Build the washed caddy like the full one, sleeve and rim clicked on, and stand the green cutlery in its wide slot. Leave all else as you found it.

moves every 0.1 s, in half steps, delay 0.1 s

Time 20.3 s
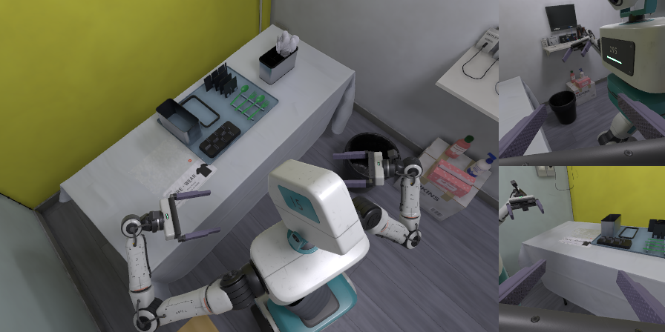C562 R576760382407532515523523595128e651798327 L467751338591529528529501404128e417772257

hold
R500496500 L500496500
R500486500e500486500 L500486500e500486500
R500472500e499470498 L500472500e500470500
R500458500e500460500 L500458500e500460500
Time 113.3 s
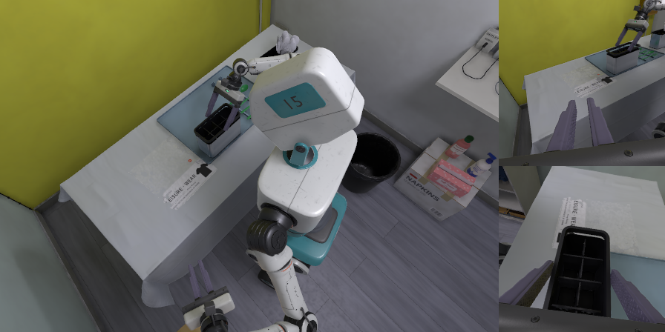C562 R460779450457576452426500567103e564725487 L455742292462544581591500542020e536763250

R501516502
R501520502
R501524502502500499500
R501526502503500498500
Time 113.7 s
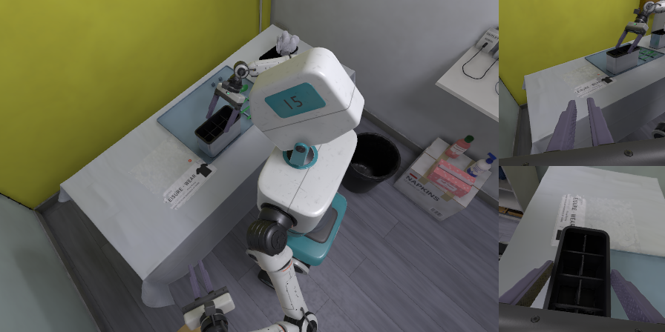C562 R460782451456576452426500567103e564726487 L456742292462544581591500542020e536763250

R504538502504500495500
R505550504506500494500
R507558503507500493500
R507560503
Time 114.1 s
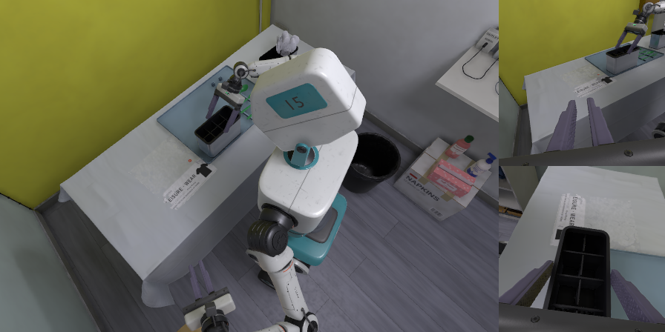C562 R459783451456576452426500567103e563727486 L456742291462544582591500542020e536763250

R507558503
R508546502506500494500
R507530500502498496500
R506514499501498497500
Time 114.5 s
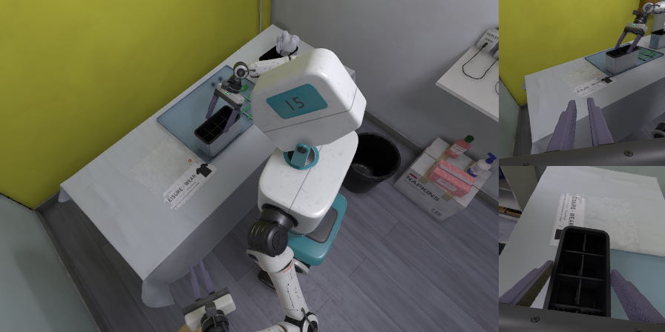C562 R459783451456576453426500568103e563727487 L456743291462544581591500542020e536763250

R505498497500498500500
R504488495
R502480496
R499478498
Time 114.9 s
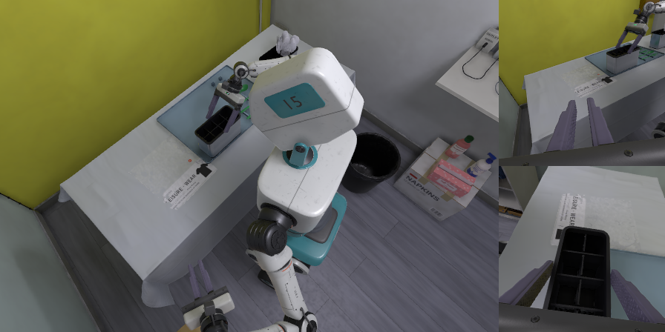C562 R460782451457577452426500567103e564726487 L455742292462544581591500542020e535763250

hold
hold
hold
R498500501
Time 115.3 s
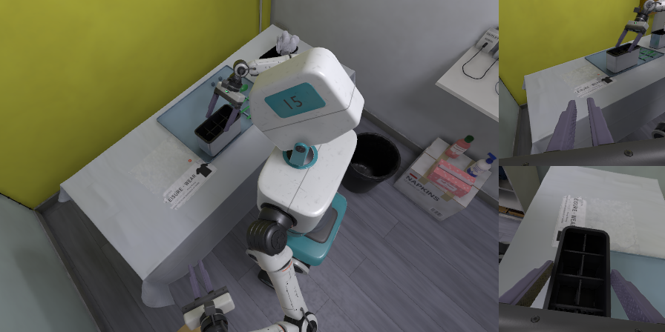C562 R460780451457576452426500567103e564726487 L455742292462544581591500542020e535763250

R498508501
R500516500498500501515
R502514499
hold
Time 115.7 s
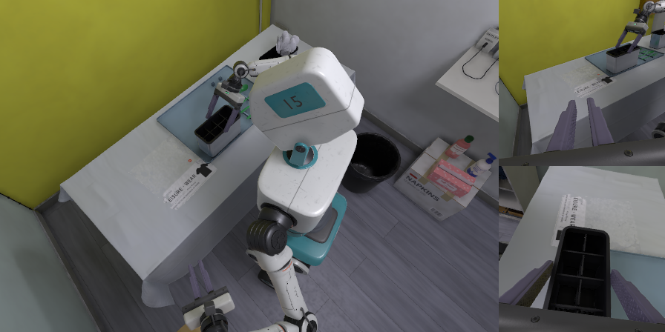C562 R460783451457576452426500567103e564727487 L455742292462544581591500542020e536763250

hold
R501500502
hold
R500498500
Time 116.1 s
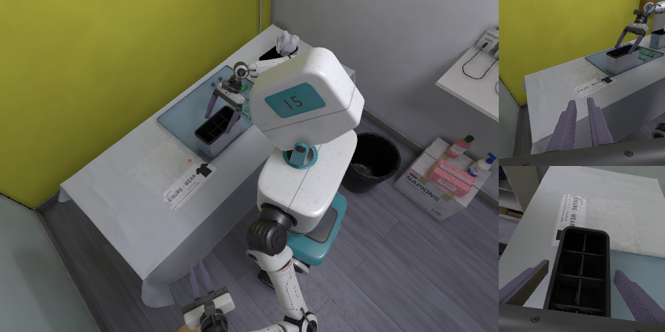C562 R460782451456576452426500567118e564727487 L455742292462544581591500542020e536763250

R502482499
R504462502500500500460
R518446517500500500460
R535442533498500501460
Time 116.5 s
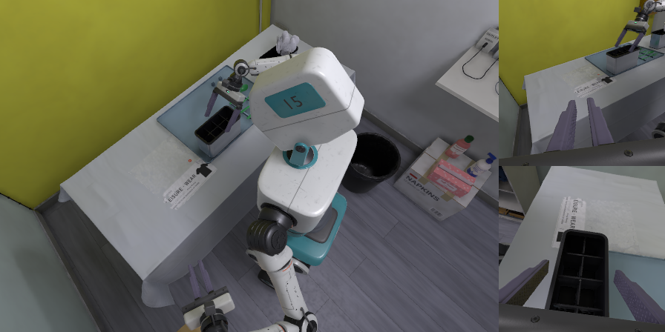C562 R460777451456576452426500567117e566724487 L455742292462544581591500542020e536763250

R552464550498500501460e556474503
R567492562498500501460
R573514568498500501460
R571526569498500501460
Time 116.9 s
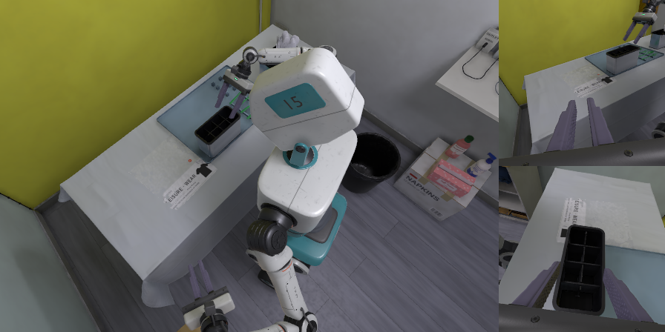C562 R473771463455575451426500567060e579721487 L455742292462544581591500542020e535763250

R569536565500500500471
R568542564500500500500
R565546563
R565548563498500501500
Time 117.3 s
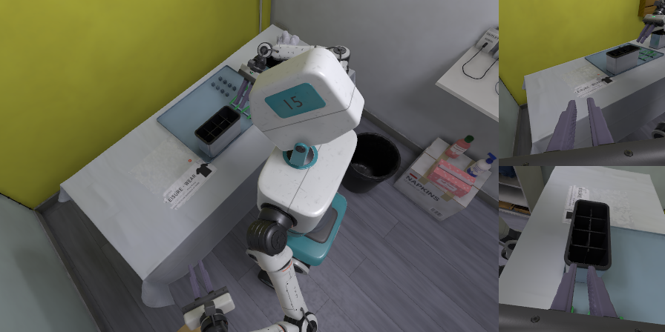C562 R488779477455574451426500568020e590720485 L455742292462544581591500542020e535763250

R563552560
R562556558
R559560557500500500500
R555560553
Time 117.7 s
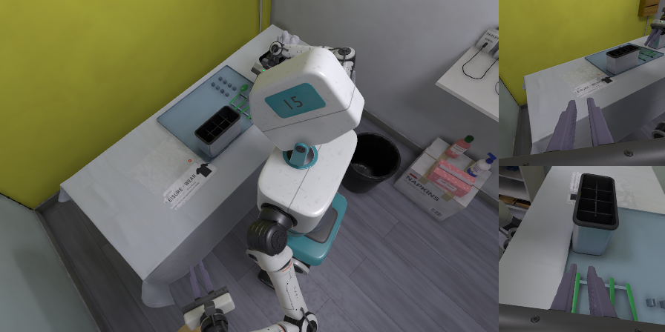C562 R502790490454573450426500568020e593721483 L455742292462544581591500542020e535763250

R541554538
R525544522500500500500
R511524510
hold
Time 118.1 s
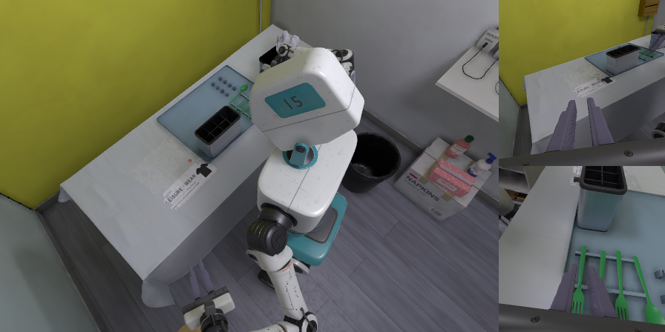C562 R510801498454573450426500568020e591723484 L455742292462544581591500542020e535763250

R500500500
hold
R500504500
R494518499
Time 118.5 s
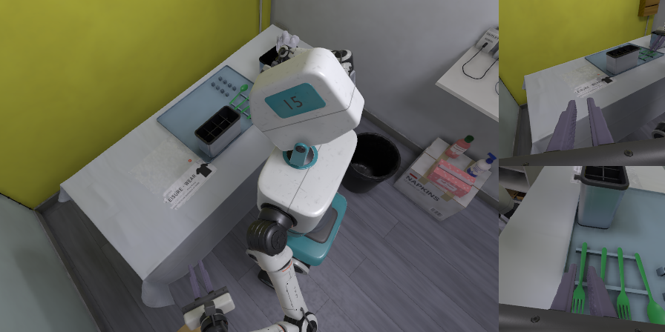C562 R510801498454573450426500568020e591723484 L455742292462544581591500542020e535763250

R491534496
R492540495
R495534496
R497520495
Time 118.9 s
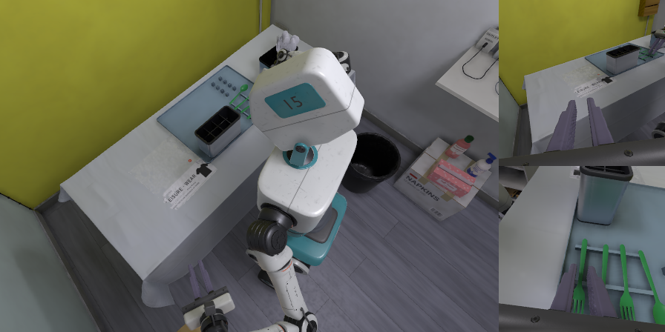C562 R509808497454573450426500568020e588727484 L455742292462544581591500542020e535763250

hold
hold
R501500502500500500496
hold
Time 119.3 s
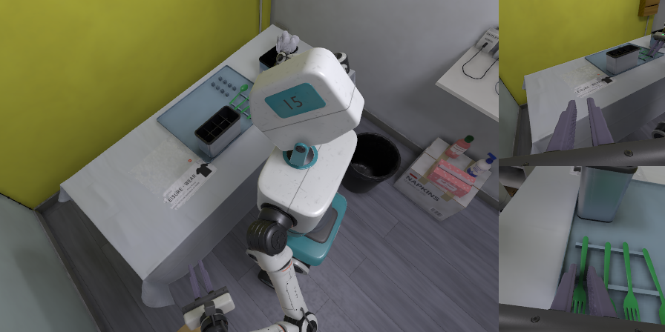C562 R508810497454573450426500568020e588727484 L455742292462544581591500542020e535763250

hold
hold
hold
R498500501500500500496
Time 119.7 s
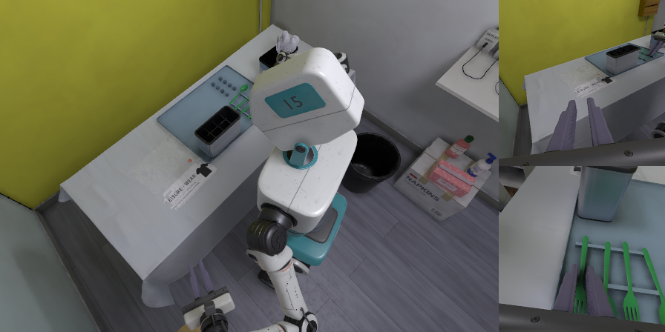C562 R508810497454573450426500568016e588727484 L455742292462544581591500542020e535763250

hold
R500498500500500500497
hold
R500500500500500500497
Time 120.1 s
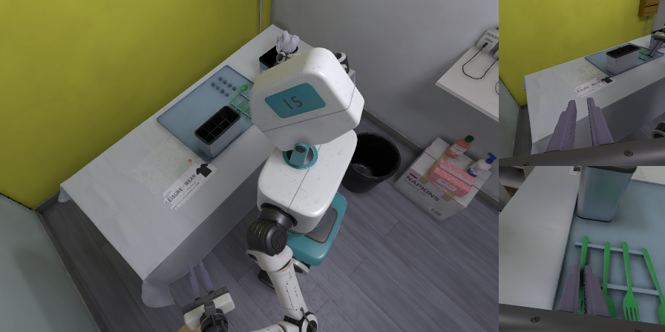C562 R508810497454573450426500568008e588727484 L455742292462544581591500542020e535763250

hold
hold
R500496500
R500482500502500499500
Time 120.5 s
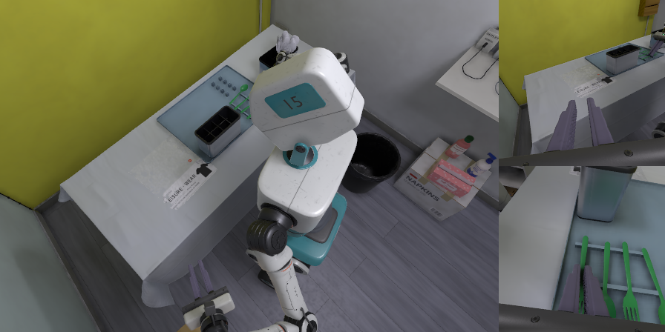C562 R508810497454573450426500568007e588727484 L455742292462544581591500542020e535763250

R500464500504500495500
R500448500511500488500
R499438498520500483500
R496432498524500478500
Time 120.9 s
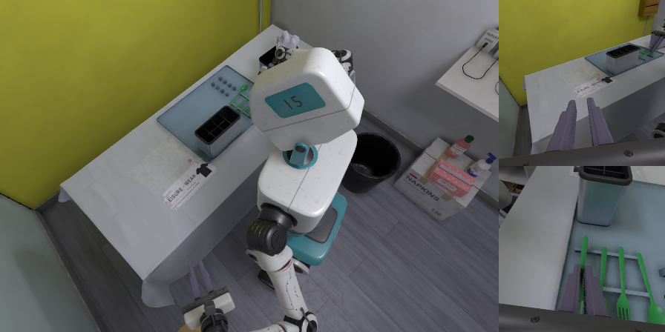C562 R508799497460581456426500568007e593721484 L455742292462544581591500542020e535763250

R491432496526500474500
R486432492527500476500
R481434488526498477500e476484510
R479434485525500475500e458490512
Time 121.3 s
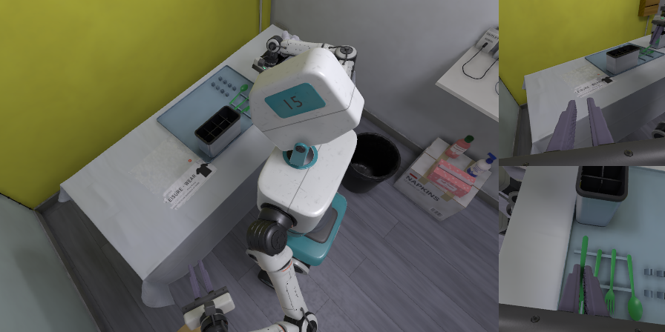C562 R506786495474592472426499568007e593718484 L455742292462544581591500542020e536763250

R473436484526500474500e443496514
R471440480526500474500e431494515
R467440478527500476500
R465444475527500476500
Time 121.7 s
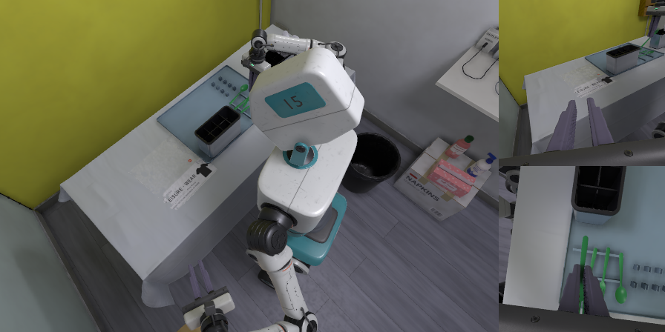C562 R499770491494600494426500567007e576716487 L455742292462544581591500542020e536763250

R461448472526500477500
R460450471526500477500e397468494
R458452470526500474500e396446485
R455456467526500474500e394438474
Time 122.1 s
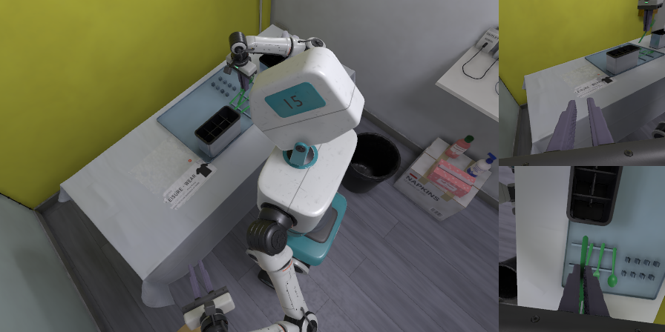C562 R490759485513598514426500567007e554708486 L456742292462544581591500542020e536763250

R453460466527498476500e394440463
R449466464526498477500e395440450
R448476462526500477500e396438435
R448492462528500478500e397452425
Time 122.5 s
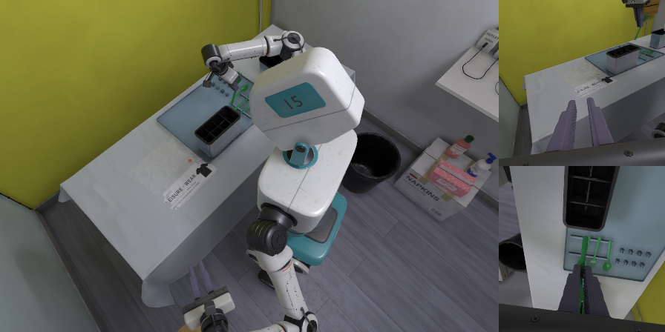C562 R479752477531589533426500567007e531695475 L455742292462544581591500542020e536763250

R453510466527500479500e404472421
R469526477520500483500e429488436
R486530490513498487500e457498458
R496518498507498493500e480500479
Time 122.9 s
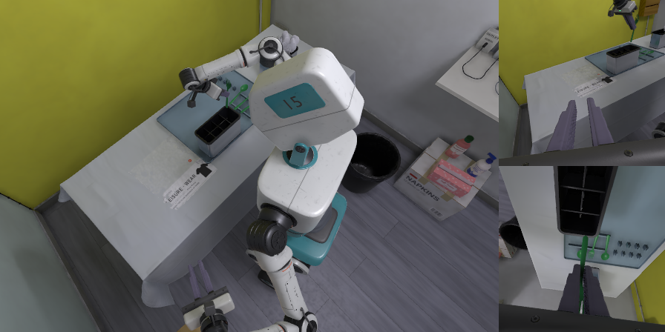C562 R472755472542578546426500568007e517691464 L455742292462544581591500542020e536763250

hold
hold
hold
R497520499e498500497
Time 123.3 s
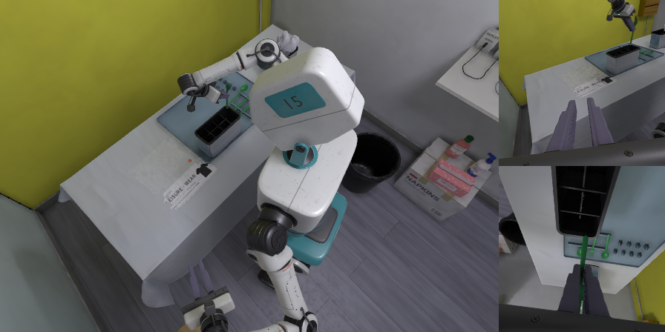C562 R472756472543577548426500567007e514691461 L455742292462544581591500542020e536763250

R494542499e492502491
R497560499
R500572500
R501576502
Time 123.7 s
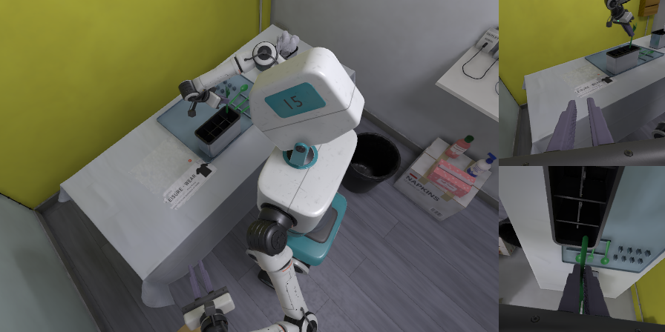C562 R472769472543577548426500567007e512695460 L455742292462544581591500542020e536763250

R500568500
R499552498
R499538498
R500532500
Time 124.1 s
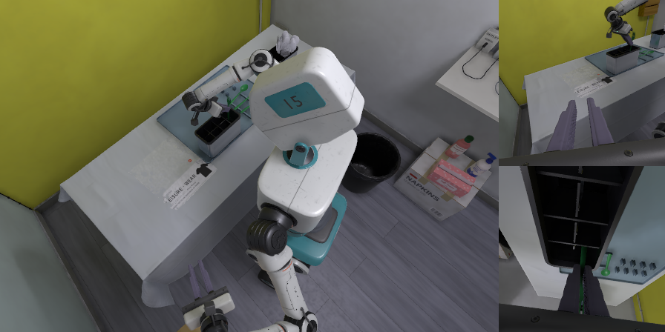C562 R472781472543577548426500567007e510702460 L455742292462544581591500542020e536763250

R500530500
R498528501
R500526500
R500516500
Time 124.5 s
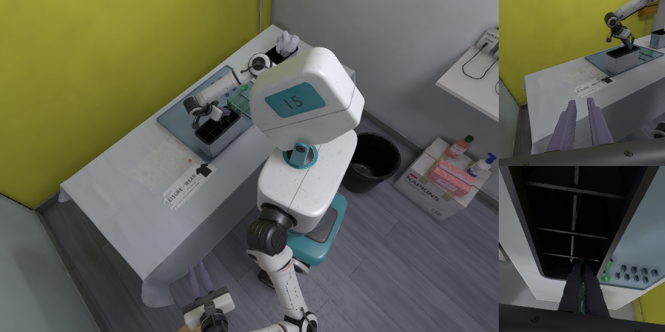C562 R472787472543577548426500567007e509705459 L455742292462544581591500542020e536763250

R500506500
hold
hold
R500500500500500500505
hold
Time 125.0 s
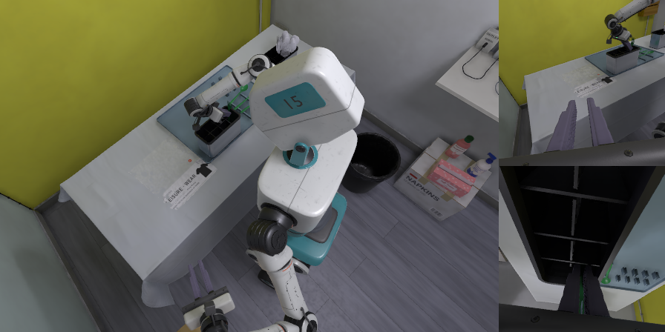C562 R472788472543577548426500567007e509706459 L455742292462544581591500542020e536763250

hold
hold
R499496498
R492484491
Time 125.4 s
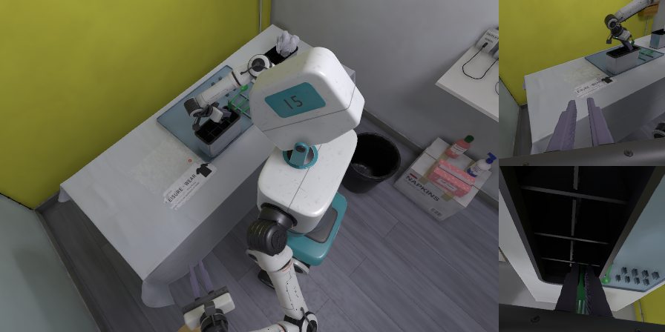C562 R472787472543577548426500567012e509706459 L455742292462544581591500542020e536763250

R484472482
R479464478
R478460476498500501500
R478462476496500505500
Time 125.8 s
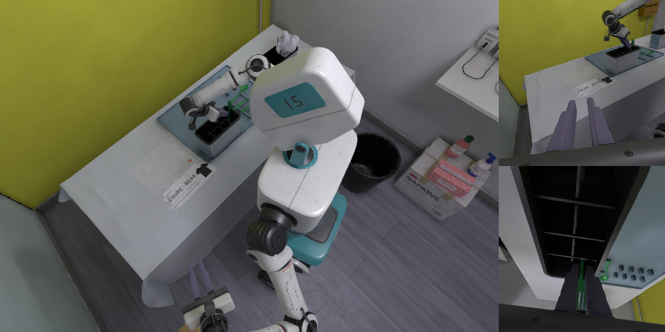C562 R467780467543577547426500567012e506703456 L455742292462544581591500542020e536763250

R477462474492498510508
R474454474486498518500
R477444474480496524500
R492442491476496527500
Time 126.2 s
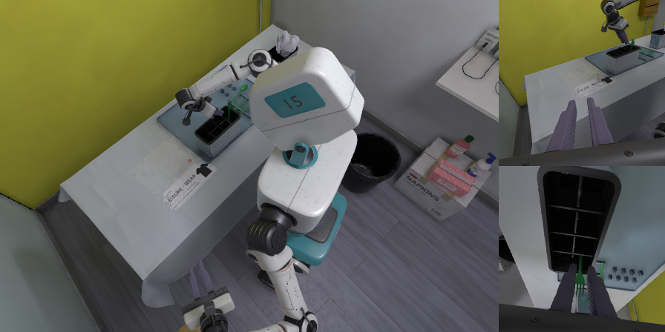C562 R462770462531586540425497566020e510696459 L455742292462544581591500542020e536763250

R506446510476498527500
R522460528476498527500
R534476540476496527500e609484573
R540492546475496528500
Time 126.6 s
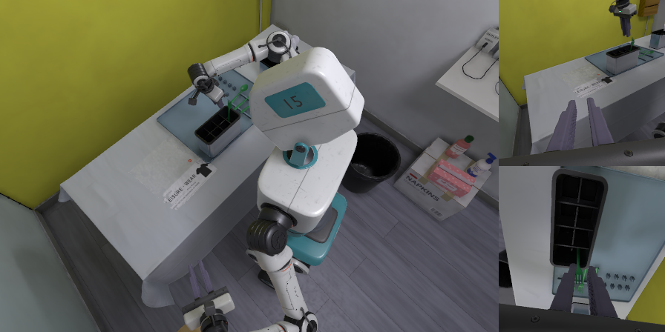C562 R466761467511596524424493564020e530690473 L455742292462544581591500542020e536763250

R541500547475498528500
R541506547476498527500
R541510547476498527500
R540516546476498527500
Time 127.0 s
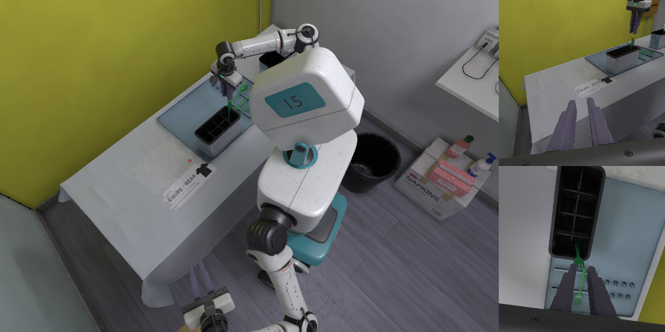C562 R475762477490599506425488565020e556696485 L455742292462544581591500542020e536763250

R540520546478496528500
R538522545478496528500
R538524545476498527500
R538528542476498527500
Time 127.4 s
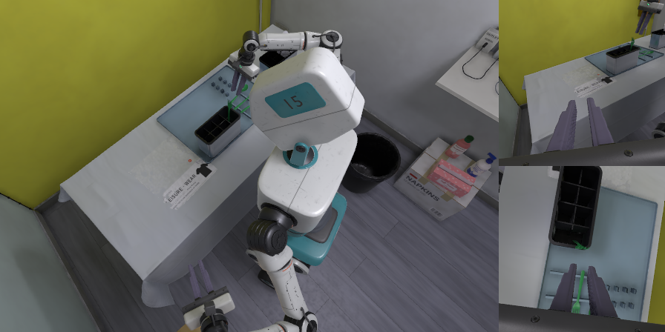C562 R484766486469594489426483565020e579706487 L456742292462544581591500542020e536763250

R537532540476496527500
R533536538476496527500
R532538536476496527500
R530542533478496528500
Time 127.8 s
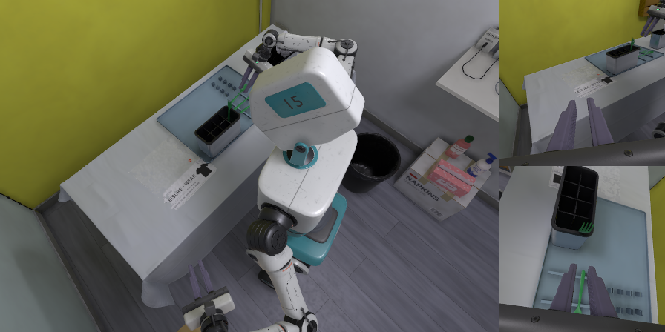C562 R491774495451582472428480567020e593712484 L455742292462544581591500542020e536763250

R525548529478496528500
R519554523478496528500
R515558517478496528500
R509566511482498523500
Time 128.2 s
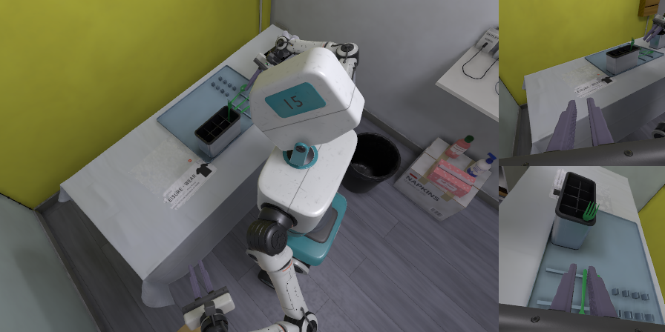C562 R496786500436564457431477568020e593716484 L455742292462544581591500542020e536763250

R503572505486500518500
R498566501
R497552499498500504500e468516506
R499528498
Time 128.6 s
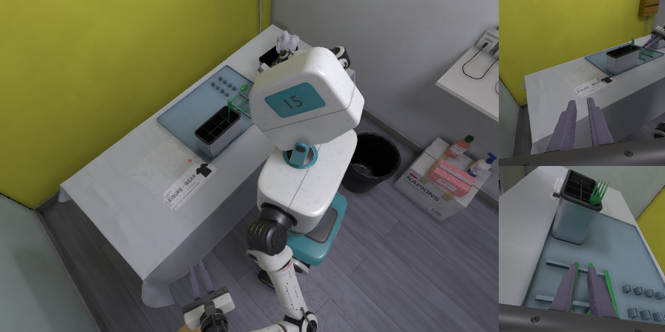C562 R497799501431555453433476570020e587721485 L455742292462544581591500542020e536763250

hold
R500502500
hold
R501500502502500499500
R507500507505502497500
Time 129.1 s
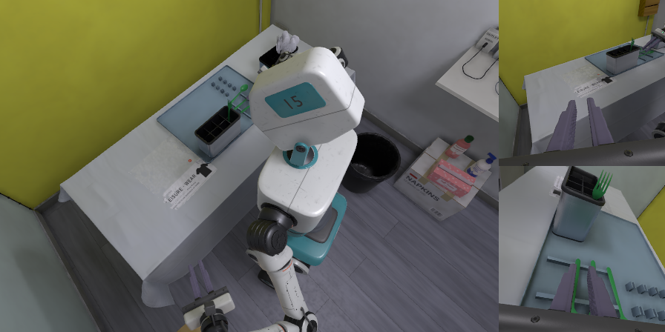C562 R497801501431555453433476570020e584722486 L455742292462544581591500542020e536762250

R513504513506504494500
R512520511504502495500
R506536506502500496500
R503540501
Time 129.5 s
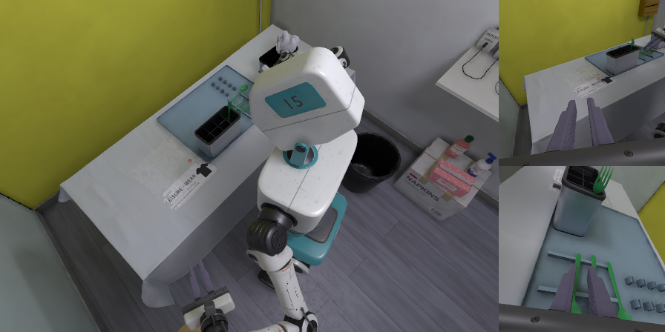C562 R499804503432559456433476570020e584722486 L456742292462544581591500542020e536762250

R500532500
R500518500
hold
hold
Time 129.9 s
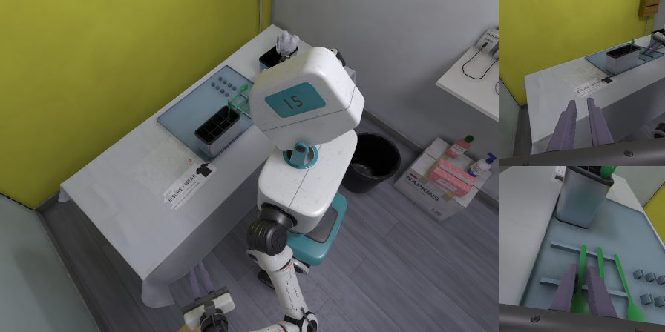C562 R499810503433559456433476570020e582724486 L455742292462544581591500542020e536762250

R500500500500502500496
hold
R500500500500500500500
hold
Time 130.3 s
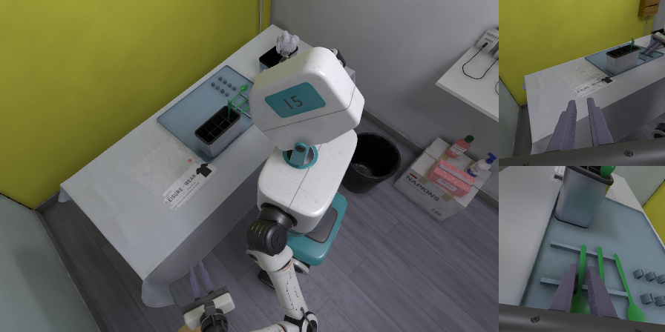C562 R499810503432559457434476571018e582724486 L455742292462544581591500542020e536762250

R500500500500500500496
hold
R500500500500500500497
hold
